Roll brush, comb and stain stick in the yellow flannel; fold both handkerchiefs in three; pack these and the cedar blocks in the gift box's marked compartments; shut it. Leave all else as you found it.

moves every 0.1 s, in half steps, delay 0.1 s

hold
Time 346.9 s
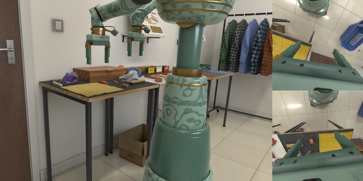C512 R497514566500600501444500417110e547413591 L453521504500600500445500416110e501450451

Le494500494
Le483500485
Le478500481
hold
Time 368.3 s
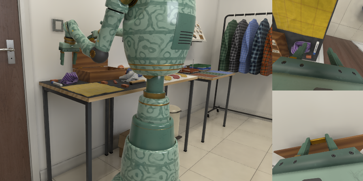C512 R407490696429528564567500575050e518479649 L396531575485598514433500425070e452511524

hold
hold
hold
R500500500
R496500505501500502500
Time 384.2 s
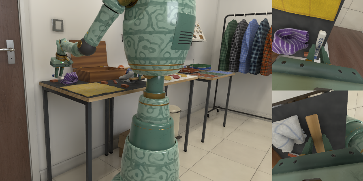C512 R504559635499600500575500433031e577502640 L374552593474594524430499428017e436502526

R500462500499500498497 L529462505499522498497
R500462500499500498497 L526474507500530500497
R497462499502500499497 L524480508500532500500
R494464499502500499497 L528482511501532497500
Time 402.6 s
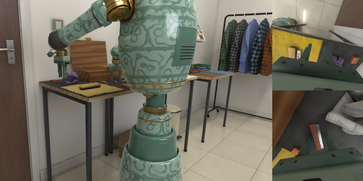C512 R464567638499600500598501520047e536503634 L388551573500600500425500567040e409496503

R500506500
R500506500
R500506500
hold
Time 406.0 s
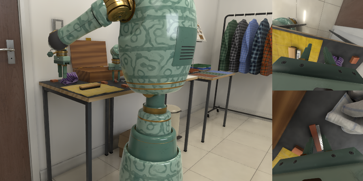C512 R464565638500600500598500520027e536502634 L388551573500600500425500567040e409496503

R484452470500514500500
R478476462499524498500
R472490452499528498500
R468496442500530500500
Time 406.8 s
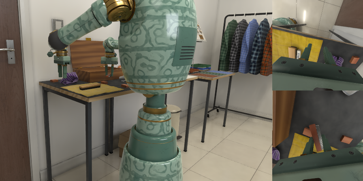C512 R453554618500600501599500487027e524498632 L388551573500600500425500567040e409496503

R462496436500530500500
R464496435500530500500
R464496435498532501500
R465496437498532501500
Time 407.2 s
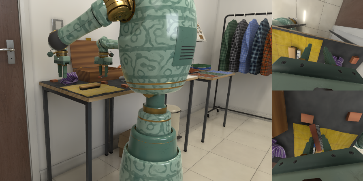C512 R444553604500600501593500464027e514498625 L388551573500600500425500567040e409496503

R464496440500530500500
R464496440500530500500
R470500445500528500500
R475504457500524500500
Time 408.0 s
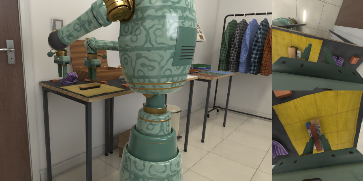C512 R431557581501600500574499433027e498498608 L388551573500600500425500567040e409496503

R496514493
hold
hold
hold
R500502500
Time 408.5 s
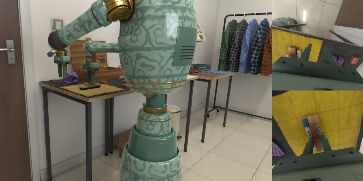C512 R430560579500600500575500433027e497499605 L388551573500600500425500567040e409496503

R500508500498500501500
R500510500
R500508500
R500506500
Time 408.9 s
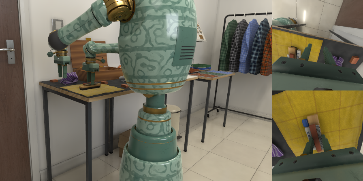C512 R429562579500600500575500433027e497500605 L388551573500600500425500567040e409496503

R502506499
R502498499
hold
hold
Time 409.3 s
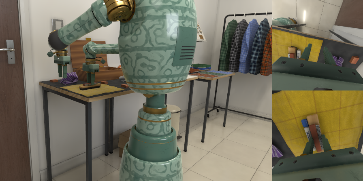C512 R429562579500600500575500433027e497500604 L388551573500600500425500567040e409496503

hold
hold
hold
R501500502500500500513
hold
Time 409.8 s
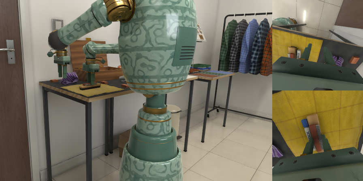C512 R429562579500600500575500433027e497500604 L388551573500600500425500567040e409496503

hold
hold
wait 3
R503484501 L504504502
R503472508 L509510506
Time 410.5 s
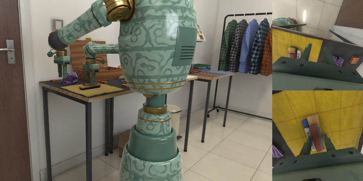C512 R429562579500600500575500433040e497500604 L388551573500600500425500567040e409496503

R498470527 L516516511
R494476546502500499500 L521518518
R489488557 L522518519
R486498561 L520516521
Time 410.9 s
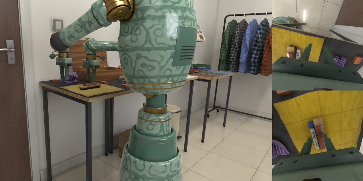C512 R429557585500600500575500433040e498497608 L391554575500600500425500567040e411498506

R486500563 L521516522
R484502564 L521514522
R486506563 L522516519
R485510559 L518520517
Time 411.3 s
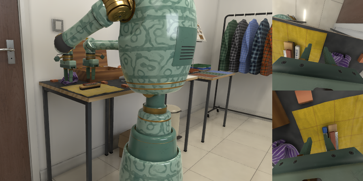C512 R425557599500600500575500433040e497494609 L395558580500600500425500567040e413499510

R487520544 L512520511
R493532526 L507520507
R495532510 L503516501
R496524505 L502512499
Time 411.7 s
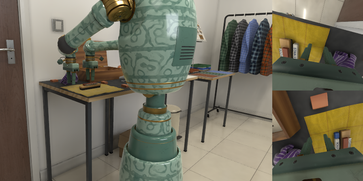C512 R423562609501600500575499433040e494492606 L398563583500600500425500567040e416501513

hold
R498502501
R500500500
hold
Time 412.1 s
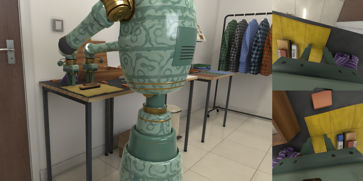C512 R422565610500600500575500433040e492492603 L398565583500600500425500567040e417501513

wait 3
L502498499
hold
hold
R502502499 L502502499
R502504499 L502506499
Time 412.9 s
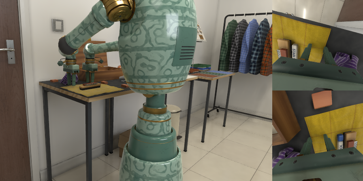C512 R422565610500600500575500433040e492492604 L398564583500600500425500567040e416501513

R502506499 L502506499
R502508499 L502506499
R502508499 L502506499
R502506499 L502504499
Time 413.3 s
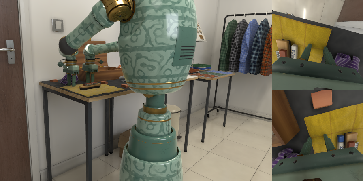C512 R423567610500600500575500433040e492493603 L398566583500600500425500567040e417502513

L502502499
hold
hold
R500500500
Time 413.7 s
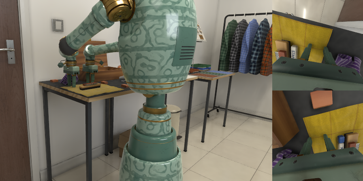C512 R423568610500600500575500433040e492493602 L398567583500600500425500567040e417502513

hold
hold
hold
R502500499 L500502500
R502504499 L500504500
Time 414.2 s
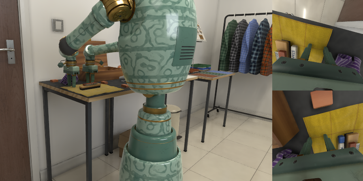C512 R423568610500600500575500433040e492493602 L398567583500600500425500567040e417502513

R500506500 L502504499
R500504500 L502506499
R502504499 L500506500
L500508500
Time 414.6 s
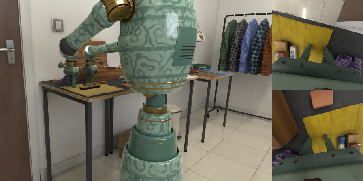C512 R423568610500600500575500433040e492493601 L398568583500600500425500567040e418502513

R500506500
L501506497
hold
hold
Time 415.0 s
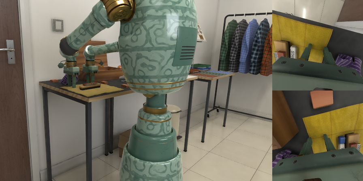C512 R423568610500600500575500433040e491493601 L398568583500600500425500567040e418502514

R502504499500502500494 L502506499500500500494
hold
R500504500500500500494 L499506498499500498494
hold
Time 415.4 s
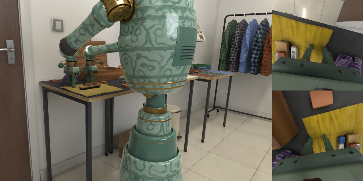C512 R423568610500600501574500433028e492493601 L398568583500600500425500567028e418503513

R500506500500500500494 L499506498500500500494
hold
R502504499500500500494 L501506497500500500494
hold
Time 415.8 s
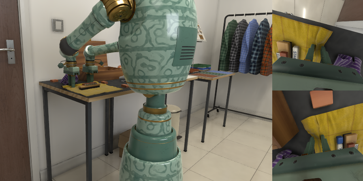C512 R423568610500600501574500433016e491493601 L398568583500600501425499567016e418502514

R502504499500500500494 L501506497498500501494
hold
R500506500499500498496 L499506498499500498497
hold
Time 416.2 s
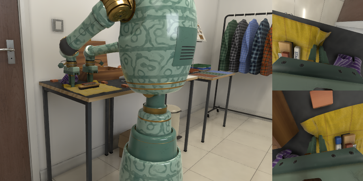C512 R423568610500600501574501433006e492493602 L398568583499600500425499567008e418503513

R502506499500500500497 L501506497500500500497
R503504501
hold
R503506501 L501508497
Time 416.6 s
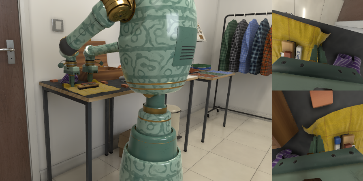C512 R423568609500600500574500433002e492493601 L398567583500600501425499567004e417502513

R503506501500500500497 L501506497497500499497
hold
R503506501499500498500
R503506501499500498504
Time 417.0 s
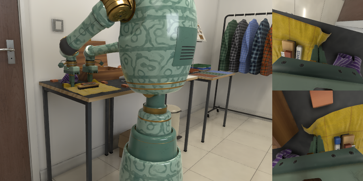C512 R422568609499600500574501433002e492493602 L399567583500600500425500567002e417502514

L497506495
R504504502 L498506497500500500504
hold
L498506494498500501500
